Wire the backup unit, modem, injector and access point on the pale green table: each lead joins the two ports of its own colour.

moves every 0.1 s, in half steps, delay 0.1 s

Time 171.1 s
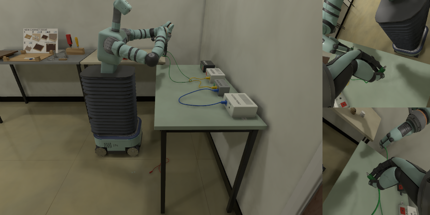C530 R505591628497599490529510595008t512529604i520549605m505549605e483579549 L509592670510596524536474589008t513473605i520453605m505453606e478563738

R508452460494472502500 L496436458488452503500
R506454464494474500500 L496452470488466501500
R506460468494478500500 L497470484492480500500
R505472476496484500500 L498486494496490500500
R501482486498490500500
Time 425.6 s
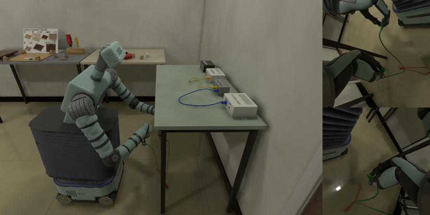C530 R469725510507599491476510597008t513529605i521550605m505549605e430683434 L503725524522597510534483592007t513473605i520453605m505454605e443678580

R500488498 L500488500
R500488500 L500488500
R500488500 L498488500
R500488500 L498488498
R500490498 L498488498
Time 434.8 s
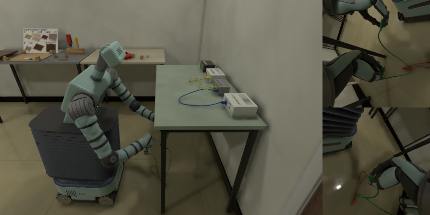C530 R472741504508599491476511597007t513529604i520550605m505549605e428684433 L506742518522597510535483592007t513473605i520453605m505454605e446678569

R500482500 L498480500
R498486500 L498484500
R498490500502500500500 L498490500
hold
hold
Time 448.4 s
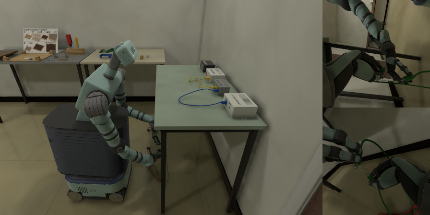C530 R496759529493534594599514503008t512528605i520549605m505548605e433688465 L495740528548575455524538589007t513473605i520453605m505454605e417690588

L482506495e492500500
L480510495498498498500e490498505
L478512497e490498505
L476512497498500498500
L476512495496500498500
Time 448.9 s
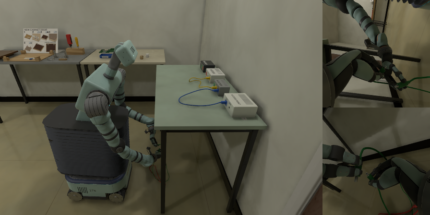C530 R496759529493534594599514503008t512528605i520549605m505548605e433688465 L490744527549574454523539589007t513473605i520453605m505454605e413689588

Rt502512496i499494498m500494498 L478510495
L478510495498500498500e490500503
L476512495498498498500e492498506
L476512497498498498500e492498502
L478510497e492498496
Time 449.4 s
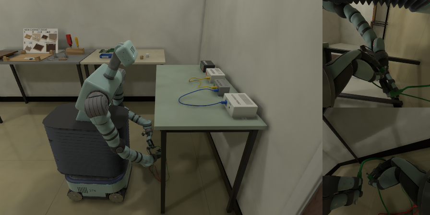C530 R496759529493534594599514503007t513529604i520549605m506548606e433688465 L483748526551572453523541588007t513473605i520453605m505454605e409689588

L482510495498500498500e494500494
L486506497e498500500
L490502499e500500506
hold
hold
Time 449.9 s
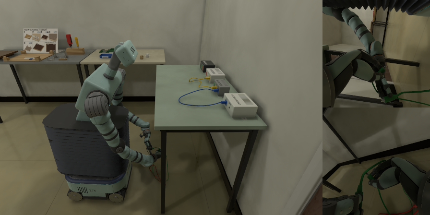C530 R496759529493534594599514503007t513529604i520549605m506548606e433688465 L479750525551571452523542588007t513473605i520453605m505454605e407689588

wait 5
R500494498 L498500500
L494504498504500500500
L490510499508498500500
L488516499512498499500
Re510498495 L486522499516498497500e498498504
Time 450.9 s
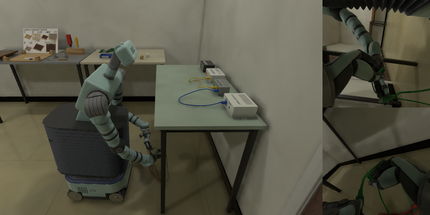C530 R496759528493534594599514503007t513529604i520549605m506548606e433688464 L478752525552573454523540589007t513473605i520453605m505454605e406689587

R498496498502500500500 L486524499516498497500e503498512
L484524499516498499500e500498506
L484522499516498499500
L488522499516498499500
L490522499516498497500
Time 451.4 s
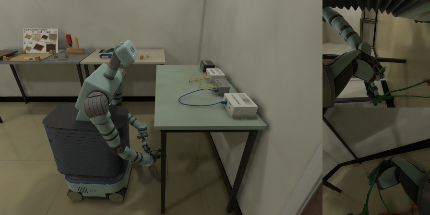C530 R496759528493534594599514503007t513529604i520549605m506548606e433688464 L475759525554578467522526594007t512473605i520453605m505454605e405688588

L496522498518498495500
L498526498518498495500e510504495
L500528498520498495500e518504501
L502528500520496495500e516504495
L502528500520496495500e515504489
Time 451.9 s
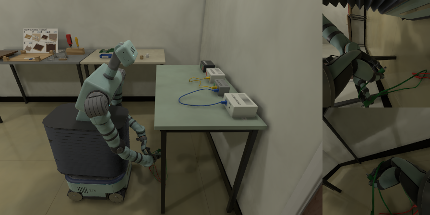C530 R496759528493534594599514503007t511528604i520548605m506548606e433688464 L474767525557580481521509597007t512474605i520453605m505454605e406689587

L500530498520498495500e515504487
L502528500520498495500t502488496i499502499m500504499e513504477
L502524500518498495500t501494498
L502516498512498497500t500503502i501498502m501498502
L500508498508500498500t500501502i501501502m501500502
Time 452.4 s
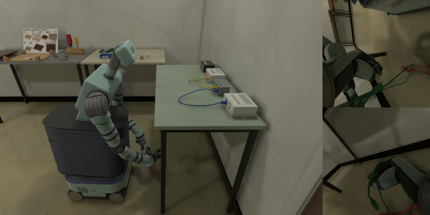C530 R496759528493533594599514503007t512528604i520548605m506548606e434688464 L475775526562578496518490598000t513464603i519456604m505458604e409690582

Lt500500501i501502501
L498498502502500500500i500502499m500500501
Lt500495498i499504498m499503498
Lt501491497i499505498m499505497
Lt501492498i499504499
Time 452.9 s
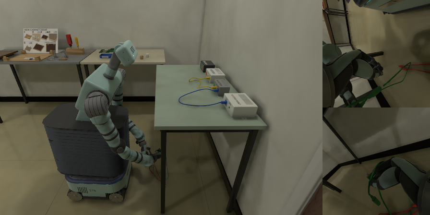C530 R496759528493534594599514503007t512528604i520548605m506548606e434688464 L475776526563578499518486597000t513465604i520457605m505457606e409690580

Lt500497499i500502499m500502499
L498496502t500499500i499500500m500499500
L498496506500498502500t500507500i500493501m501492501
R498494498500498500500 L497496514502494506500t500514501i500485501m500484501e500500506
R498492498 L495494522502492508500t500517500i501484500m500483500e497498512
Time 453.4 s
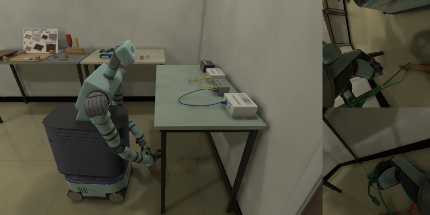C530 R496759528493534594599514503007t512528604i520548605m506548606e434688464 L475776527562578500517487598000t513465604i520456605m505457605e408690580

R500490498500498500500 L496494528503490510500i500487499e495498514
R500490498500498500500 L496494534505488512500e493498514
R498492498500496500500 L494494536505488514500e493498516
R498490498 L494494538505488514500i500499500e495496518
R500490496500496498500 L494494536505488512500t500504500i500496500m500496500e499496520
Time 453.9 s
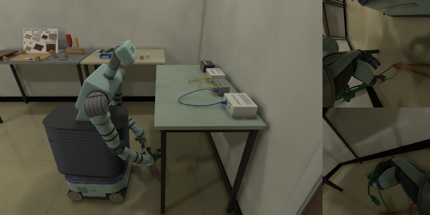C530 R496758528490534594599514505007t512528604i520548605m506548606e433689462 L474775535553584508509485598029t513481604i520440605m505440605e406689584

R500490496 L494494532503488512500t500509500i500491500m500491500e501496522
R500488496500496500500 L498494530501488512500m500491500e503498516
R500484496500492500500 L503496526501486512500e504500506
R498476494498488500500 L509498522501484512500
R497472490498486500500 L513498519501482512500
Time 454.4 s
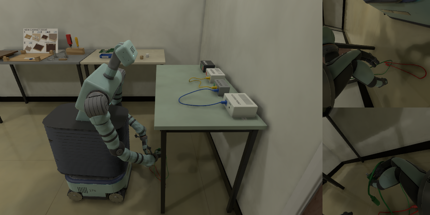C530 R496755527486534593599514510007t512528604i520548605m506548606e433689458 L473775544541590516499483599046t513490604i520431605m505431605e405688588

R495470490500482500500 L515498519501482512500
R495468490500482500500 L517498519499480512500e522502503
R497468490500482498500 L519498519499480514500e527502509
R497468490498482498500 L519498519499480514500
R495468490498482500500 L519498519497480512500
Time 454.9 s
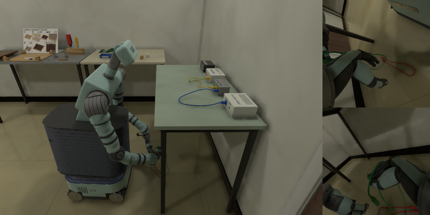C530 R495748524472535589596514525007t512528604i520548605m506548606e435688447 L477775550526594521484483597048t513491604i520431605m505430605e409689588

R496466492500482500500 L517498519497480512500
R496468492500482500500 L517498519497480512500
R498472492500484500500 L515498517497482510500
R498476494500486498500 L511498513496486508500
R498482496500490500500 L509496510498492506500
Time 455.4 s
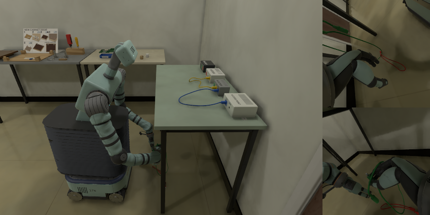C530 R493741522458537583591514540007t512528604i520548605m506548606e441685439 L481776555510597522468483593048t513491604i520431605m505430605e414689588

R498488496 L504496504500496504500
L500498502
hold
hold
hold
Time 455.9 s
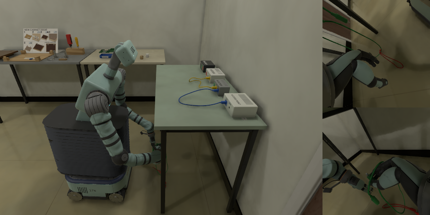C530 R493739521454537581589514544007t512528604i520548605m506548606e442684437 L482776556506597521464482592048t513491604i520431605m505430605e415690588

hold
R500494500
R500492502
R498488502
R498484500500500498500
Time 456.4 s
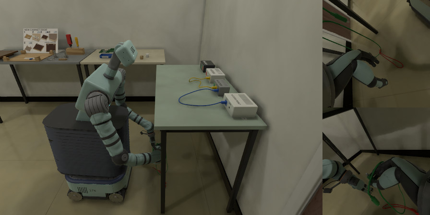C530 R493738521454537581589514544007t512528604i520548605m506548606e442684437 L482776556506597521464482592048t513491604i520431605m505430605e415690588

R498482500
R498480502
R498478502
R498480502
R498480502
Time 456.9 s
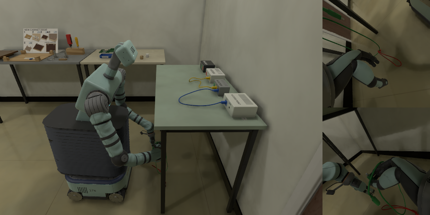C530 R493734522454537581589513544007t512528604i520548605m506548606e442683434 L482776556506597521464482592048t513491604i520431605m505430605e415690588

R498478502
R498480502
R498484502
R498486500e514492493
R498490500e512492493
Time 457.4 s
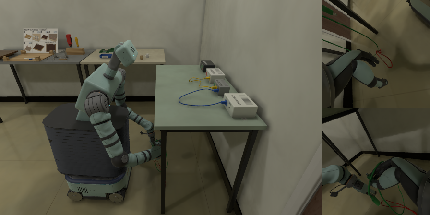C530 R493730522454537581589514544007t512528604i520548605m506548606e443682431 L482776556506597521464482592048t513491604i520431605m505430605e415690588

R500494500498498500500e506498500
Re502502504
hold
R498496500
hold
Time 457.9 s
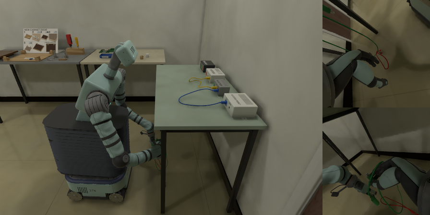C530 R493729522454538580588514545007t512528604i520548605m506548606e445681430 L482776556506597521464482592048t513491604i520431605m505430605e415690588

hold
hold
hold
hold
hold
